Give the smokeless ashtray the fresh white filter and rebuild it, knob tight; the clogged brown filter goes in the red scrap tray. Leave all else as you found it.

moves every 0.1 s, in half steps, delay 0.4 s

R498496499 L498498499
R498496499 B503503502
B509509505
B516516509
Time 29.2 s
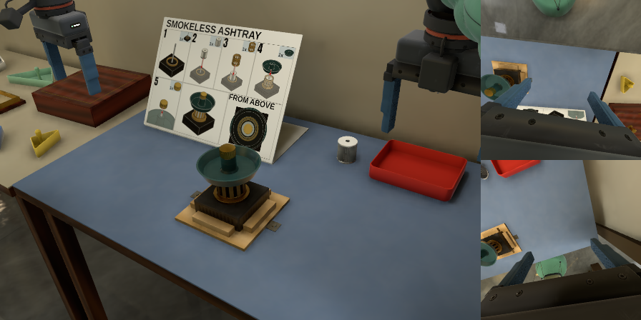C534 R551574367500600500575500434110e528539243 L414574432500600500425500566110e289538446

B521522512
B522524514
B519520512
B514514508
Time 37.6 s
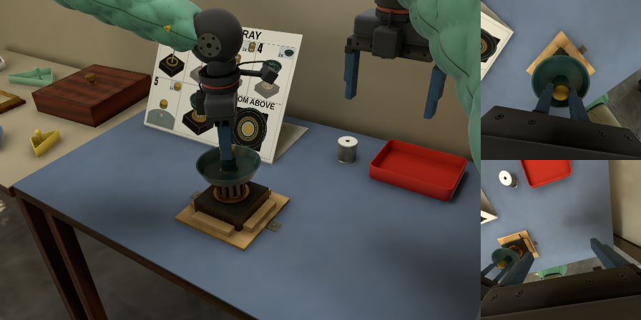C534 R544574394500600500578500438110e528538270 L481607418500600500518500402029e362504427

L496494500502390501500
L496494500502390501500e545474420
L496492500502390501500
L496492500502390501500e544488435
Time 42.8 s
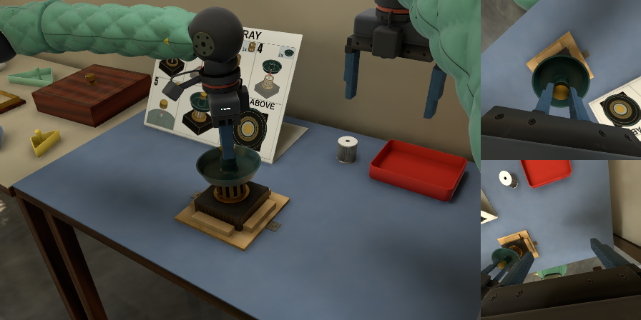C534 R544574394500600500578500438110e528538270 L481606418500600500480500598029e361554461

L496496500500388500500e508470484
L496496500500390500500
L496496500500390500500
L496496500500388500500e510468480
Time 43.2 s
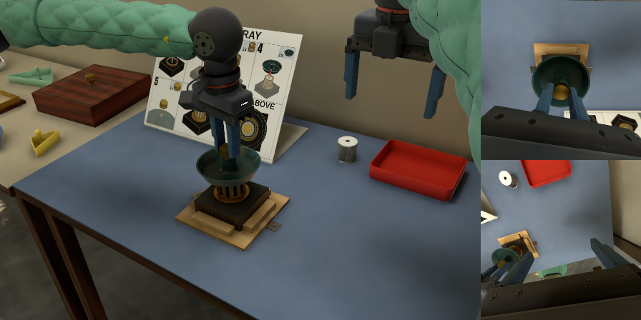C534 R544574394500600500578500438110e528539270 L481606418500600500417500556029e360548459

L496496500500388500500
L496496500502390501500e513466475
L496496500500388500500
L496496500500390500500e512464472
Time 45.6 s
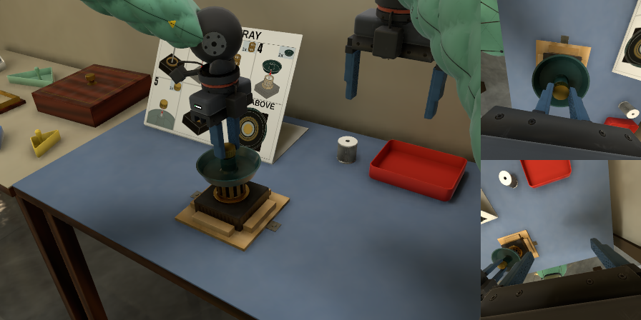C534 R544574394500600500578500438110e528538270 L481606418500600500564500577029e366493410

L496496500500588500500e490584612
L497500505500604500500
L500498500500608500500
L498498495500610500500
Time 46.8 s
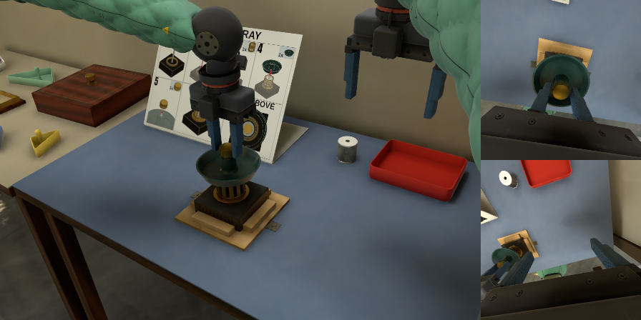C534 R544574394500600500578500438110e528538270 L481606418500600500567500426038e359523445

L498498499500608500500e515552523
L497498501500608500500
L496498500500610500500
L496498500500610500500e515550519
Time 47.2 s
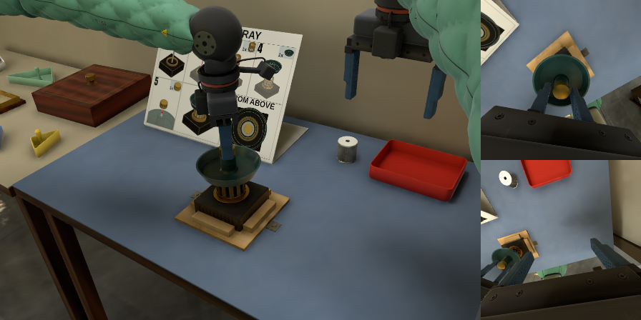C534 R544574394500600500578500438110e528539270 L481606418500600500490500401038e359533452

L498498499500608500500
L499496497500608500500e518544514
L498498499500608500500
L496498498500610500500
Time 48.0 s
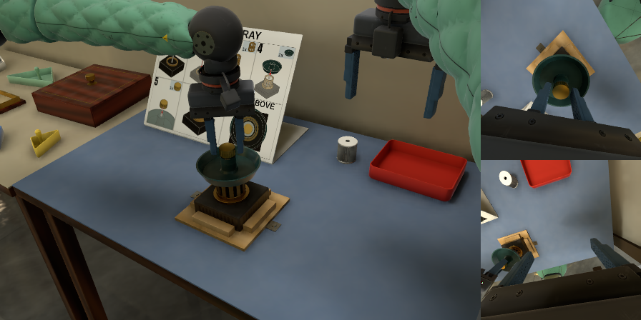C534 R544574394500600500578500438110e528538270 L481606418500600500402500520038e361551460

hold
hold
L497498501500500500462
hold
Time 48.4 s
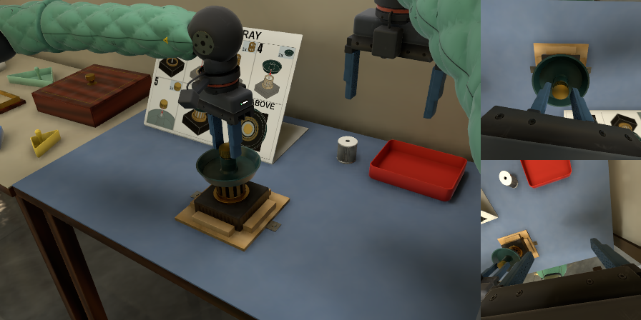C534 R544574394500600500578500438110e528539270 L481606418500600500443500582038e361556461

hold
hold
L496496500500492500500
L496496500500454500500e508490493
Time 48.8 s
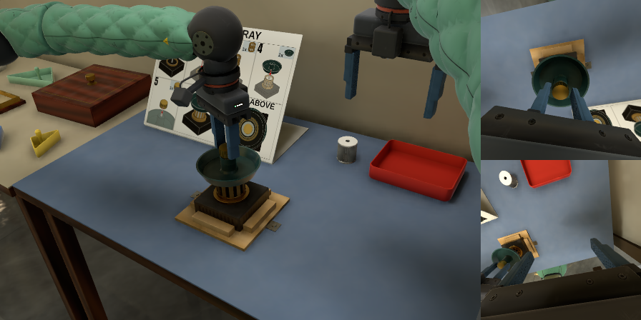C534 R544574394500600500578500438110e528539270 L481606418500600500446500584029e361557461

L496496500500412500500
L496496500500394500500
L496496500500390500500e506474488
L496496500500390500500
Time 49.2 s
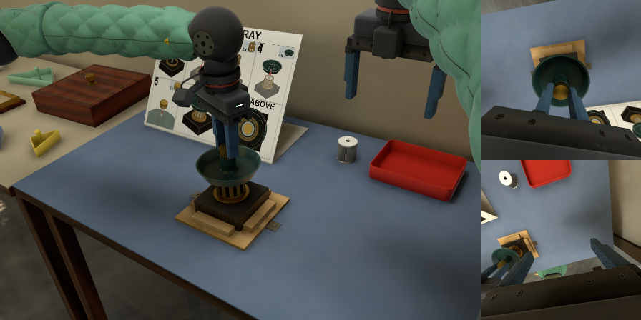C534 R544574394500600500578500438110e528539270 L481606418500600500434500575029e361555461

L496496500500390500500
L496496500500388500500e508470484
L496496500500390500500
L496496500500388500500e511466479
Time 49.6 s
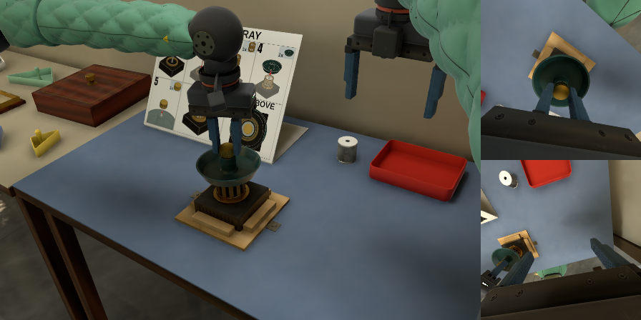C534 R544574394500600500578500438110e528538270 L481606418500600500400500504029e360548459

L496496500500390500500
L496494500500390500500
L496494500500388500500e513464475
L496494500500390500500
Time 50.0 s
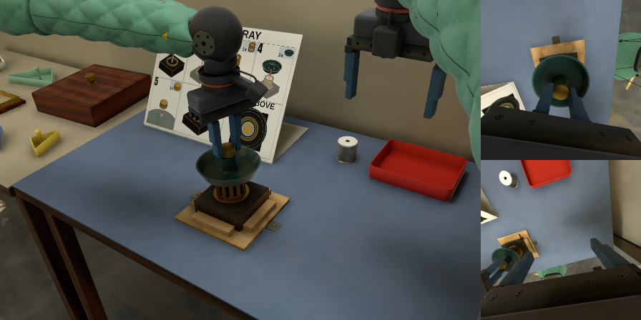C534 R544574394500600500578500438110e528538270 L481606418500600500430500428029e359539455

L496494500500390500500
L496494500499390502500e516462468
L497494501499388502500
L497494501500392500500
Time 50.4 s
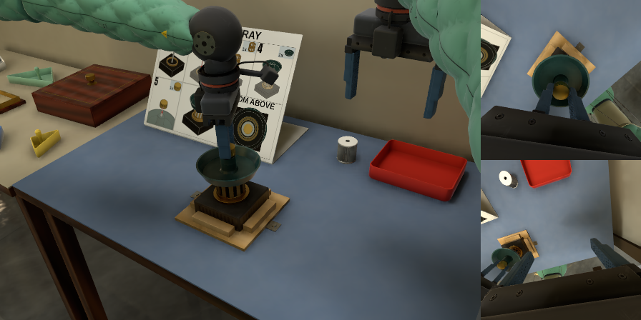C534 R544574394500600500578500438110e528538270 L481606418500600500507500400029e359530450

L497494501500392500500e518460460
L497494501500388500500
L496494500502390501500
L496494500502390501500
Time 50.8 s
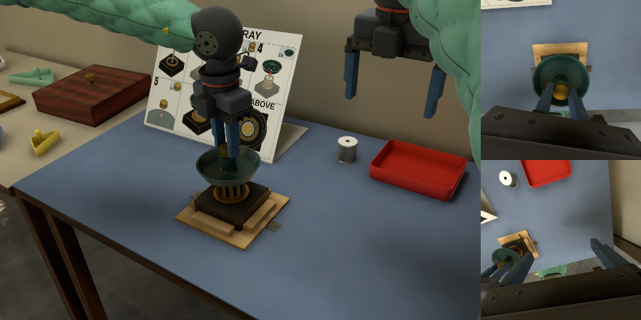C534 R544574394500600500578500438110e528538270 L481606418500600499578500437029e359520443

L496494500500390500500e526458444
L496494500500392500500
L496494500502396501500
L496494500502436501500
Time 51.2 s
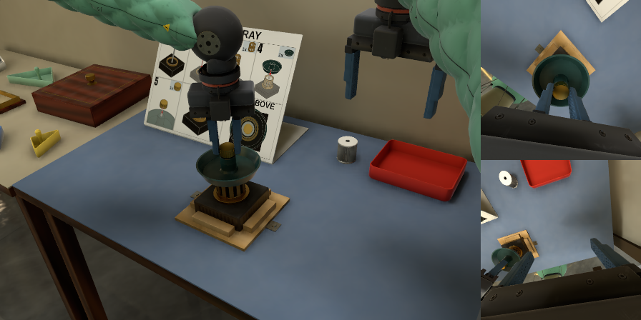C534 R544574394500600500578500438110e528538270 L481606418500600500599500517029e360509433

L497494501500478500500
L497494501500496500500
hold
L496494500500500500510
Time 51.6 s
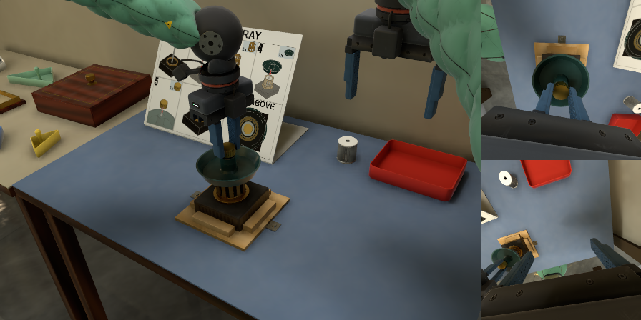C534 R544574394500600500578500438110e528538270 L481606418500600500566500575029e363500421

L496494500500500500509
L496496500500508500500
L496496500500548500500
L497498501500588500500
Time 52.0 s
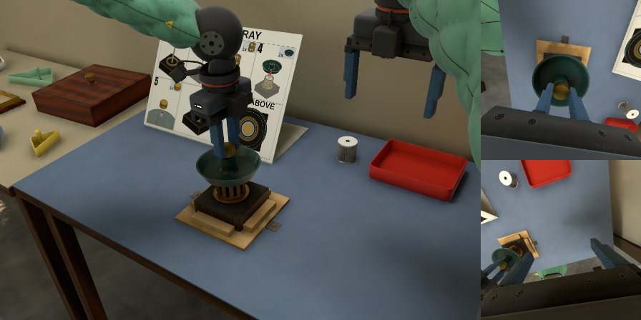C534 R544574394500600500578500438110e528538270 L481606418500600500564500577029e363499421

L499498502500604500500
L498498499500610500500
L497498496500610500500e507562553
L496498498500608500500
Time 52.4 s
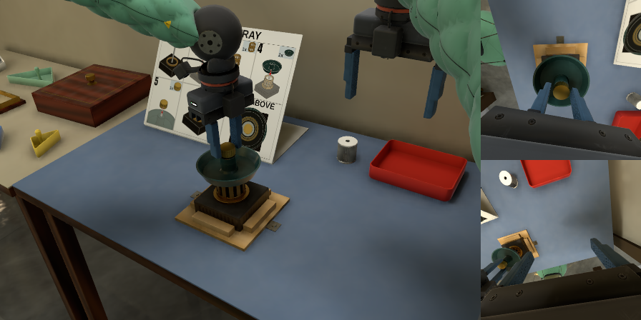C534 R544574394500600500578500438110e528538270 L480605418500600500587500550038e361504427

L496496498501608498500
L497498501501606498500
L497498501500606500500e512558538
L498498499500608500500
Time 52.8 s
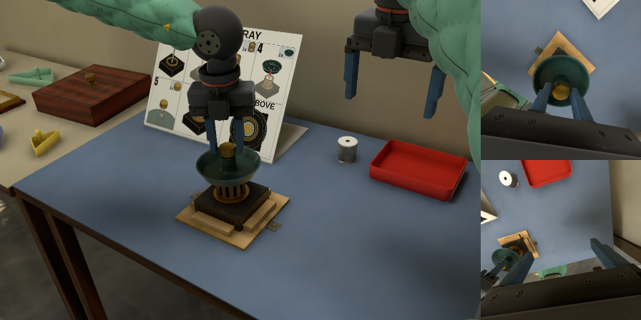C534 R544574394500600500578500438110e528539270 L481606418499600500595500468038e360515439

L496496498500610500500
L496498498500610500500e514556530
L498498499500608500500
L498498499500610500500e515552523
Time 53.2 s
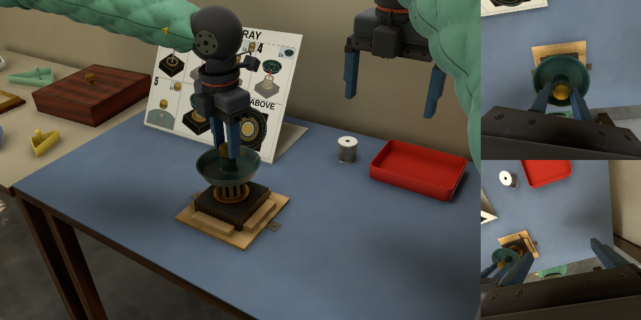C534 R544574394500600500578500438110e528539270 L481605418500600500541500409038e359526447

L497498501500610500500
L496496500500608500500
L496498498500610500500e513548518
L498498499500608500500
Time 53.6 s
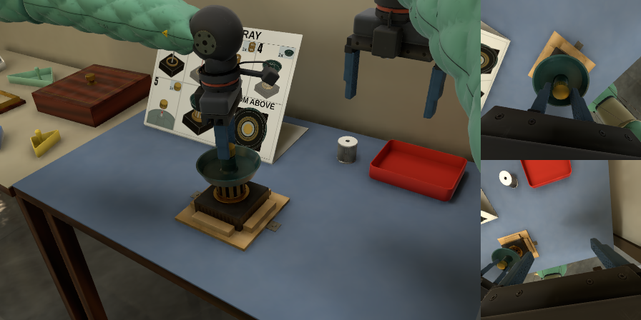C534 R544574394500600500578500438110e528538270 L481606418500600500459500409038e359536453

L498498499500608500500
L496498498500606500500e514544512
L496498498500610500500
L496496498500610500500e515540510
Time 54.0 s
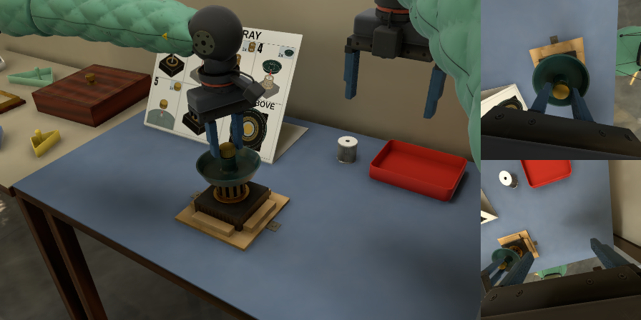C534 R544574394500600500578500438110e528538270 L481606418500600500405500469038e360545458

L497496501500610500500
L497496501500602500500
L498500499500562500500
hold
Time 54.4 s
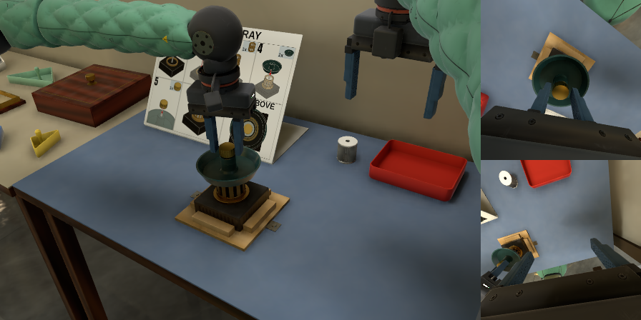C534 R544574394500600500578500438110e528538270 L481606418500600500412500548038e361552460

hold
L496496500500500500462
hold
hold
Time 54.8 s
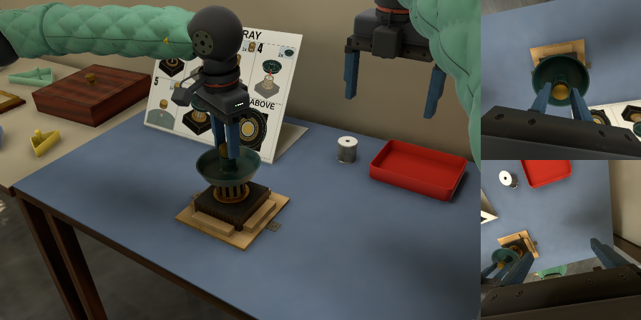C534 R544574394500600500578500438110e528538270 L481606418500600500446500584038e362557462

hold
L497496501500492500500
L497496501500452500500e508490493
L497496501500412500500
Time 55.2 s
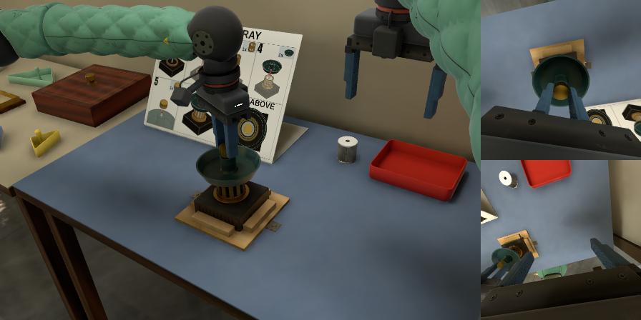C534 R544574394500600500578500438110e528538270 L481606418500600500446500584029e362557462

L497496501500392500500e505478489
L497496501500390500500
L497496501500390500500e505474487
L497496501501388498500
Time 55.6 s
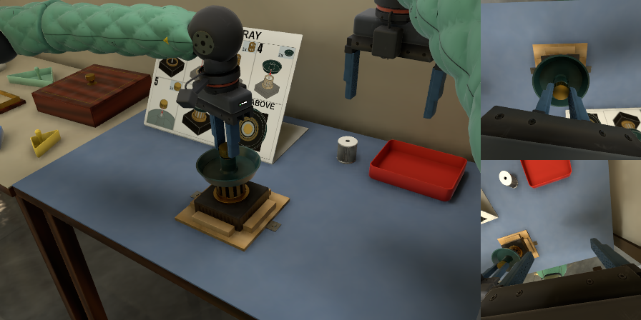C534 R544574394500600500578500438110e528538270 L481606418500600500421500561029e361554461

L497496501501388498500e505470485
L497496501500390500500
L497496501500392500500
L496496500500390500500e508466479
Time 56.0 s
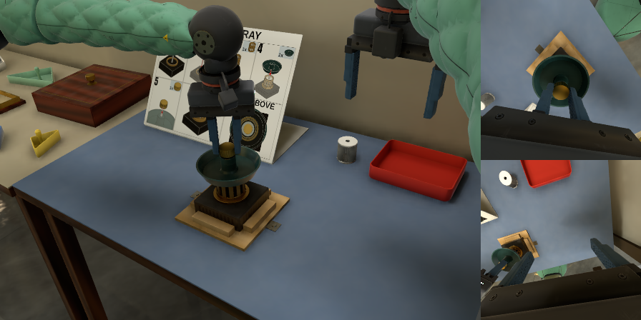C534 R544574394500600500578500438110e528539270 L481606418500600500402500482029e360547458

L496496500502390501500
L496494500502390501500
L496494500500392500500e511466474
L496494500500390500500
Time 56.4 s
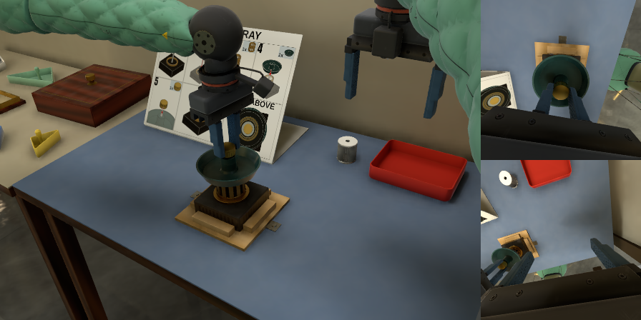C534 R544574394500600500578500438110e528538270 L481606418500600499447500415029e359538454

L496494500500388500500
L496494500500390500500e516462468
L496494500500392500500
L496494500500392500500
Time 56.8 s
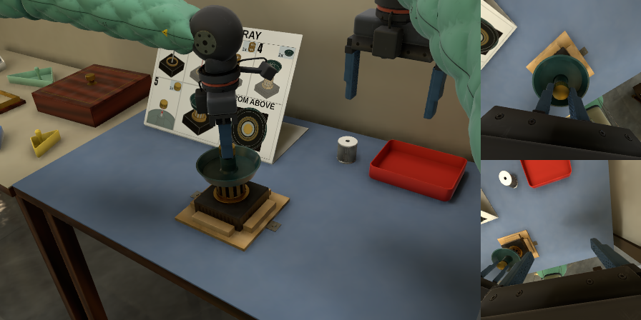C534 R544574394500600500578500438110e528539270 L481605418500600500527500404029e359528449

L496494500500390500500e520460456
L496494500500390500500
L496494500500390500500
L496494500500390500500e527458446
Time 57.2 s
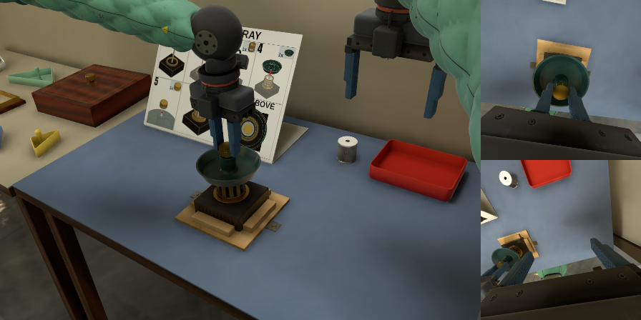C534 R544574394500600500578500438110e528538270 L481605418500600500590500455029e359518442

L496494500500392500500
L497494501500398500500
L497494501502436501500
hold
